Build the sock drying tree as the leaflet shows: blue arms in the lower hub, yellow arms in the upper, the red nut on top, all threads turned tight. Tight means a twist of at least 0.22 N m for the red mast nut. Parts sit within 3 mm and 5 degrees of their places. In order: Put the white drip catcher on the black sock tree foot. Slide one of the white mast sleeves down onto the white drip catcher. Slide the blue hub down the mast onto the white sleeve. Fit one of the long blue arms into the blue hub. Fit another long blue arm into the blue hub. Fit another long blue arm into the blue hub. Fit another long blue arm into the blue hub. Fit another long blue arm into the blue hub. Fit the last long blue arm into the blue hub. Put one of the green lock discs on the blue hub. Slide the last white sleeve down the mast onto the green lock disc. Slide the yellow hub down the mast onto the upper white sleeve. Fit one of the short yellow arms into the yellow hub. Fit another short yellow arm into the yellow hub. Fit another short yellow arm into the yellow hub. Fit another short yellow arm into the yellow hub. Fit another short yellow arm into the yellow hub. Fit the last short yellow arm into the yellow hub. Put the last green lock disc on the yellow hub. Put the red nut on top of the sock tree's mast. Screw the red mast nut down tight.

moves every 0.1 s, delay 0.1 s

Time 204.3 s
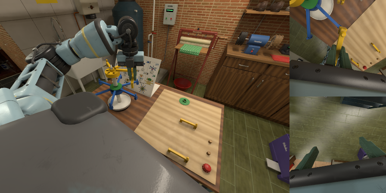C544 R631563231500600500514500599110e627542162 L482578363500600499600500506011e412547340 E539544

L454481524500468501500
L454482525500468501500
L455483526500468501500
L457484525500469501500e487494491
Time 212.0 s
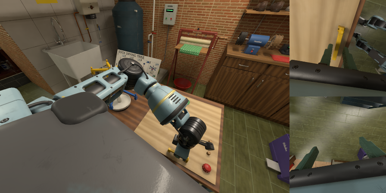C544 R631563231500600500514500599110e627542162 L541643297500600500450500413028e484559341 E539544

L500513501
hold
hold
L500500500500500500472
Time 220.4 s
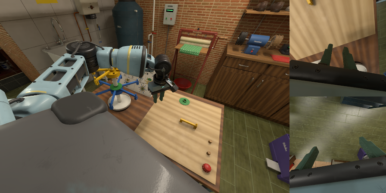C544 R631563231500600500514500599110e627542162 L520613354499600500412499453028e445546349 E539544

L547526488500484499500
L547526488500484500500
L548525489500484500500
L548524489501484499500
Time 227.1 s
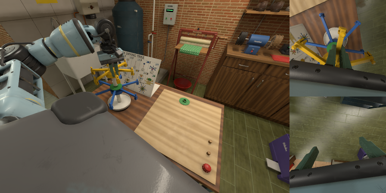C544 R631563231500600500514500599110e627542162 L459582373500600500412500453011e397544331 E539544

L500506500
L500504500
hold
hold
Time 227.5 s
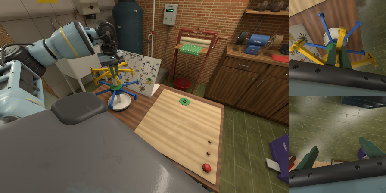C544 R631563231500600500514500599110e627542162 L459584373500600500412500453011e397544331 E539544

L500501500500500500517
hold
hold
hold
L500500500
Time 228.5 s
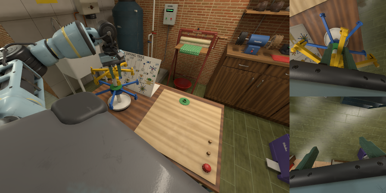C544 R631563231500600500514500599110e627542162 L461584374500600500412500453028e399544332 E539544

hold
hold
L498487499e499494499
L497473499500499499500
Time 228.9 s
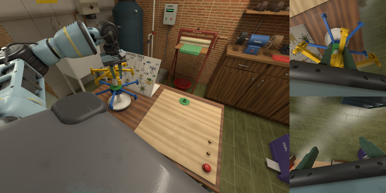C544 R631563231500600500514500599110e627542162 L461584374500600500412500453028e399543332 E539544

L499458500502495497500
L500450500503490496500
L501445501503487495500
L503446501502486494500
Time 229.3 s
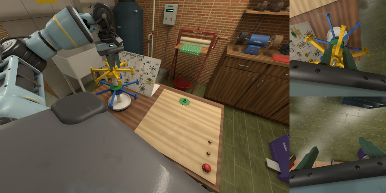C544 R631563231500600500514500599110e627542162 L461565374504600504417506444028e400539332 E539544

L511450500503485492500
L521458500503484492500e513481505
L536479501502482491500
L550500502502481490500
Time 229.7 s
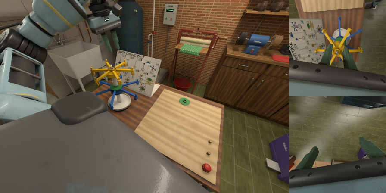C544 R631563231500600500514500599110e627542162 L468545375514598510434517427028e406532335 E539544

L555515503502481489500
L555519503501482489528
L553523504501483489500
L551526505501484489500
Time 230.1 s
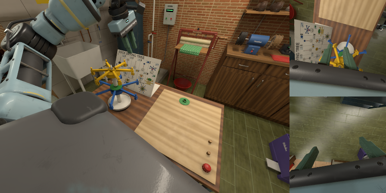C544 R631563231500600500514500599110e627542162 L491551376525595518460527413043e414532339 E539544

L549529506500485489500e517503508
L548531507499485489500
L546534507499486489500
L544535508499487489500
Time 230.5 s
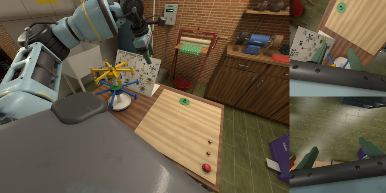C544 R631563231500600500514500599110e627542162 L512563379535590525486531406056e423534343 E539544

L542537508499488490500
L541538508499488490500
L540540509499489490500
L539541509498490490500
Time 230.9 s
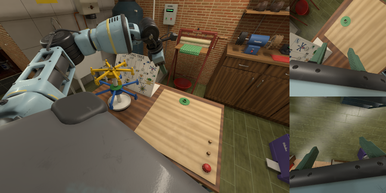C544 R631563231500600500514500599110e627542162 L528577382542586530505530405056e430538346 E539544

L537542510498490491500
L536542510498490491500e528518504
L535543510498491491500e529519502
L534543510499491491500
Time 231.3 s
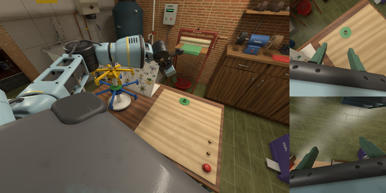C544 R631563231500600500514500599110e627542162 L546597387549580534526524406056e446548349 E539544

L533544510498491490500
L533546510497490489500
L533545510497490489500
L533544508497490489500
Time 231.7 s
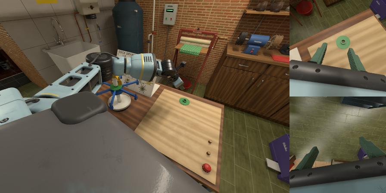C544 R631563231500600500514500599110e627542162 L561616391555574539542515411056e460561348 E539544

L531544507497490489500
L529543506497491489500
L523534505498493491500
L516525503499495494500
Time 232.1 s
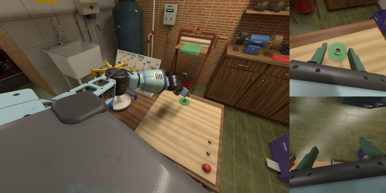C544 R631563231500600500514500599110e627542162 L572632394560568542554504416056e471572343 E539544

L508513502500498497500
hold
hold
L499501501500500500500
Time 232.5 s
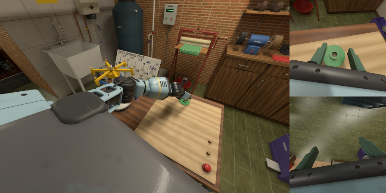C544 R631563231500600500514500599110e627542162 L577638395562564544558500418056e477577339 E539544

hold
L500500500
L500502500
L500512501
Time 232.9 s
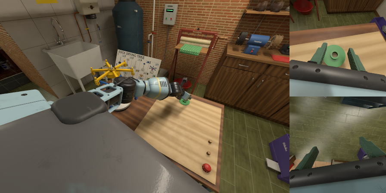C544 R631563231500600500514500599110e627542162 L577638395563564544558500418056e477577339 E539544

L501523501
L501526501
L501523501
L500513501
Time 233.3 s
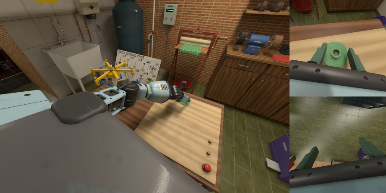C544 R631563231500600500514500599110e627542162 L577647395562565544558500418056e482582335 E539544

hold
hold
L500500500500499500460
L500501500500499500460
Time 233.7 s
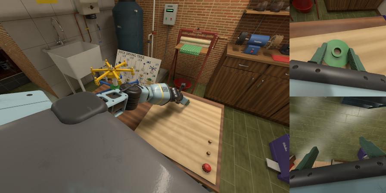C544 R631563231500600500514500599110e627542162 L577649395562564544558500418056e483583335 E539544

L501500500500500500460
L500500500500500500463
hold
L500500500
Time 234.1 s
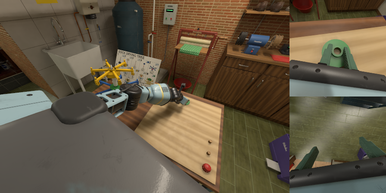C544 R631563231500600500514500599110e627542162 L577650395562564544558500419029e483583334 E539544

hold
hold
hold
L500487500e494490508
L500473500
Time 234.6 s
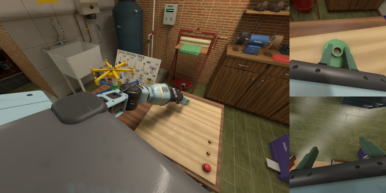C544 R631563231500600500514500599110e627542162 L577650395562565545558500419029e483583334 E539544

L498458500500499500500
L497451499499497500500
L491446500499496500500
L484447500500496501500
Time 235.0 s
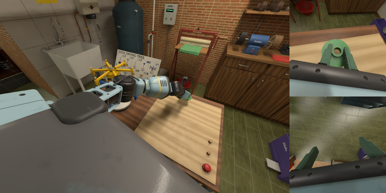C544 R631563231500600500514500599110e627542162 L577633395561564546560500420029e476574341 E539544

L475451500500497501500e467473515
L468455499499497500500e463474513
L464457500499497500500e460476510
L463458500499497500500e461478507
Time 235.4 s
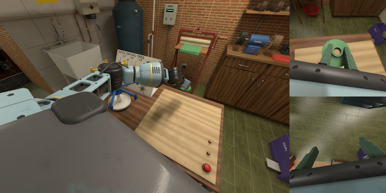C544 R631563231500600500514500599110e627542162 L567612395558565549565500424029e462563347 E539544

L462459499499497501500
L461460499500496501500
L460461499500496500500
L459461499499497500500
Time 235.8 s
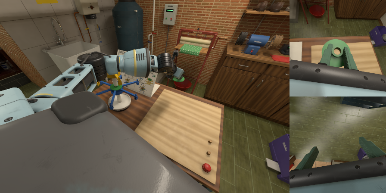C544 R632563231500600500514500599110e627542162 L551594395555565552568500427029e445555349 E539544

L458462500499497501500
L457464500500496501500
L457465499500496500500
L455466499499496500500e463485489
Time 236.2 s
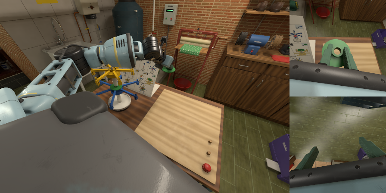C544 R632563231500600500514500599110e627542162 L533577394552565555572500431029e429549347 E539544

L453468499499496500500
L452470499500496500500
L451472499500495500500
L449475500500495500500
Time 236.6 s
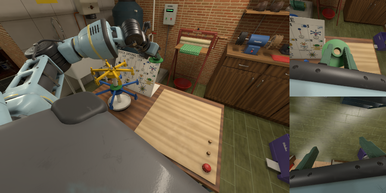C544 R631563231500600500514500599110e627542162 L512563393549565558576500436029e413544341 E539544

L448478500500495500500
L447481499500495501500
L446484499500495500500
L445489499500495500500
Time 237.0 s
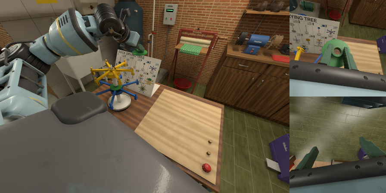C544 R631563231500600500514500599110e627542162 L487552392544565562582500442029e395544329 E539544

L445503499500495500500
L448516499500495500500
L453527499500496500500
L459531499500497500500e474511465
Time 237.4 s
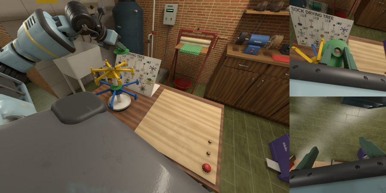C544 R631563231500600500514500599110e627542162 L467554391540565565585500448029e384547318 E539544

L468527499500497500500e482510473
L478520500
L489510500500499500500
hold
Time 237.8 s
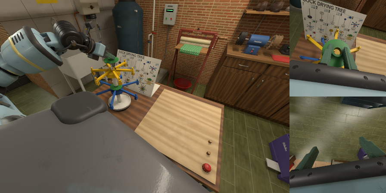C544 R632563231500600501514499599110e627542162 L453565391538564567587500451029e376551306 E539544

hold
hold
L500506500
L500512500501499499500
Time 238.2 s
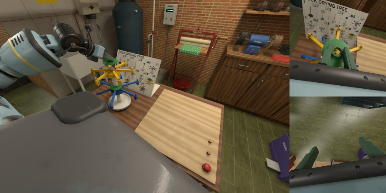C544 R632563231500600500514500599110e627542162 L452566391537565567587500452029e375552305 E539544

L500515500
L500513500500500500500
L500513500
L499513500
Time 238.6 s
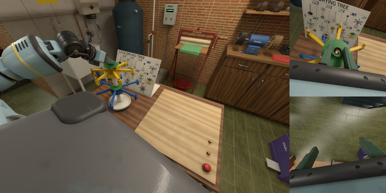C544 R632563231500600500514500599110e627542162 L452572391537564567588500452029e375552304 E539544

L500512500
L500510500
L500507500
hold
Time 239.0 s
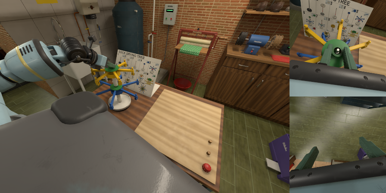C544 R632563231500600500514500599110e627542162 L452577391537564567588500452029e374552303 E539544

hold
hold
L500500500500500500517
hold
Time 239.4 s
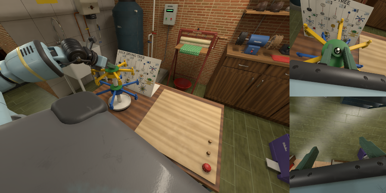C544 R632563231500600500514500599110e627542162 L452577391537564567588500452034e374552303 E539544

hold
hold
L497497496
L492492486
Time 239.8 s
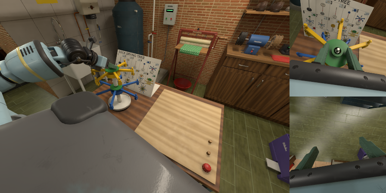C544 R632563231500600500514500599110e627542162 L452577390537564567588500452046e374552303 E539544

L489485475500501502500
L489476466499505506500e493505482
L502480465498507510500
L526497473497508512500
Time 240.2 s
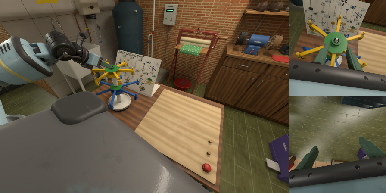C544 R631563231500600500514500599110e627542162 L448569379536567565585505448046e371552296 E539544

L545513481496509512500
L552520484497509511500
L551520483497508510500
L550519480497508510500
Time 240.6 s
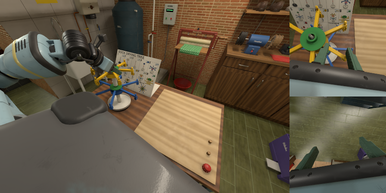C544 R631563231500600500514500599110e627542162 L466574370532575558577516438046e377549308 E539544

L549520479497509510500
L548521479497509509500
L547522477496509509500e546498539
L546522476496510509500e552499536
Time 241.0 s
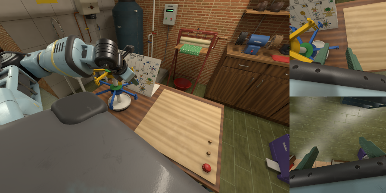C544 R631563231500600500514500599110e627542162 L487583362527582550565523428046e393548328 E539544

L546521475497510509500e554499532
L544523473496510509500e556502528
L544521472496510508515e557502522
L542525471496511509500e557506518
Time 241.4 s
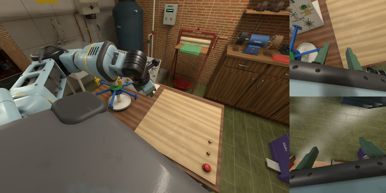C544 R631563231500600500514500599110e627542162 L509594349522589540548526416051e422548345 E539544

L542521470496511508500e557505513
L540525468495511508500e558508508
L539524467495511507500e555509504
L538524465495511507500e554509500
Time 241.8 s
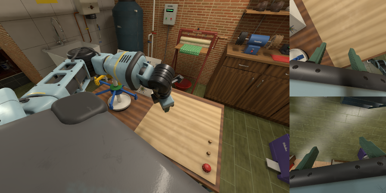C544 R631563231500600500514500599110e627542162 L525603338517593532533525409061e441550349 E539544

L536524464495511507500
L536524463495512506500
L534525462495512506500
L533526461495511506500
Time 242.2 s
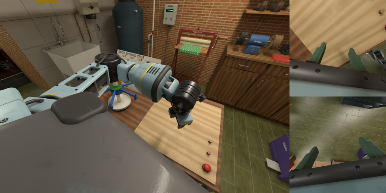C544 R631563231500600500514500599110e627542162 L541614322512597522514520403061e464555348 E539544

L531525461495511505500
L530525460494511505500
L529525459494512505500
L529526459494512504500
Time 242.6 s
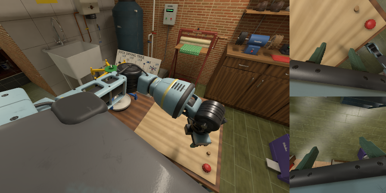C544 R631563231500600500514500599110e627542162 L555625305506599512497513401061e484562340 E539544

L529526460494511504500
L530526463494510504500
L529523468495509503500
L522518476496507502500
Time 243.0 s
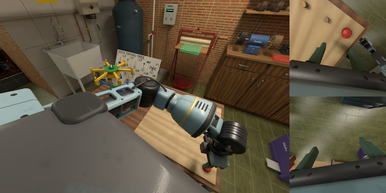C544 R631563231500600500514500599110e627542162 L569637287500600502478502402061e503571325 E539544

L514511486498505500500
L506505495499502499500
hold
L500500501
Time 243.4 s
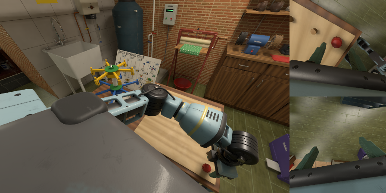C544 R631563231500600500514500599110e627542162 L573640283500600500474500403061e507573321 E539544

L500500500500500500500
L500505501
L500517502
L501525502
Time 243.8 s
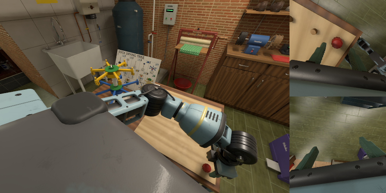C544 R631563231500600500514500599110e627542162 L573643284500600500474500403061e507575321 E539544

L501526502
L500520501
L500510500
L500502500
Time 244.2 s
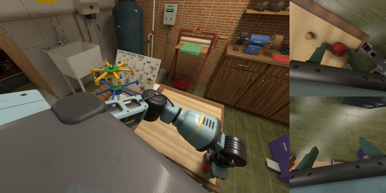C544 R631563231500600500514500599110e627542162 L573652284500600500474500403061e506579319 E539544

hold
L500500500500500500460
L500500500500500500460
L500500500500500500460
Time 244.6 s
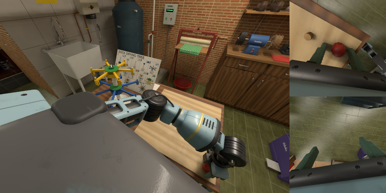C544 R631563231500600500514500599110e627542162 L573652284500600500474500403051e506579319 E539544

L500500500500500500460
L500500500500500500490
L500500500500500500490
L500500500500500500490
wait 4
L500488500
L500474500500498500500
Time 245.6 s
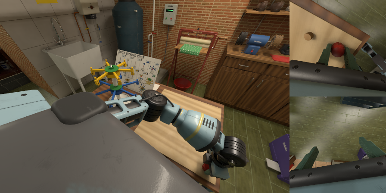C544 R631563231500600500514500599110e627542162 L573651284500600500474500403034e506579319 E539544

L498460503500488500500
L495454507500477501500
L489456517500471501500
L482463526500469501500e480480525
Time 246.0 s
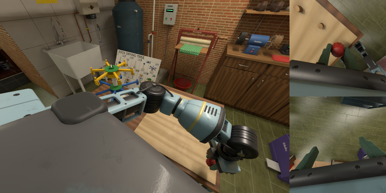C544 R631563231500600500514500599110e627542162 L572634287500600500497500400034e505572323 E539544

L476468534500469500500e472483528
L473471537500470500500
L471474537500471501500
L471475536499472501500
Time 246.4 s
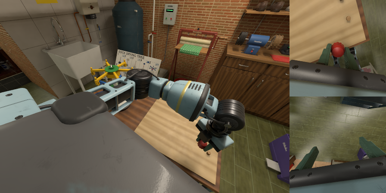C544 R631563231500600500514500599110e627542162 L559619303500600500546500411034e490564337 E539544

L471474536500472500500
L470474537500471501500
L469475535500471501500
L468475535500471501500
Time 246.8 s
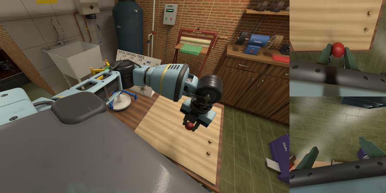C544 R631563231500600500514500599110e627542162 L548609317500600500576500435034e478560343 E539544

L467475534500471500500
L467476534499470500500
L466477533499470501500
L465476533500470501500
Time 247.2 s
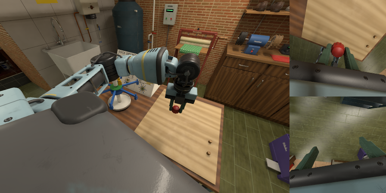C544 R631563231500600500514500599110e627542162 L531597333500600499598500480034e457554349 E539544

L464476532500470501500
L463477531500470500500
L462478531500470500500e462487498
L462478530500470501500
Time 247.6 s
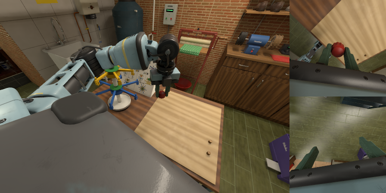C544 R631563231500600500514500599110e627542162 L515587347500600500597500525034e440550349 E539544

L462478530500470501500
L461479529500470500500
L460479528500470500500
L459479527500470500500
